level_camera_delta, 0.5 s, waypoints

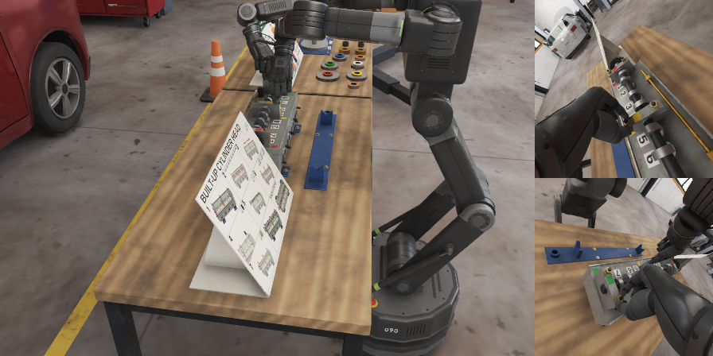R -13 673 1703, 0 100 0, 51 0 -86, 1, tips 15 35 124, 16 58 125, 7 44 72, -10 40 64, -21 39 57. L 19 673 1500, 0 100 0, 19 0 98, 4, tips 15 -32 124, 16 -58 125, 6 -43 74, -10 -40 66, -22 -39 60. Base. Camera 860, -1 55 84, 100 1 0

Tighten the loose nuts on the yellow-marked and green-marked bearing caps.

R500500502500609501499t503516495i502485494m500500495r500500496l500501497 L499500501500611501496t501481494i503516494m500500494r500500495l502500496 B500500500
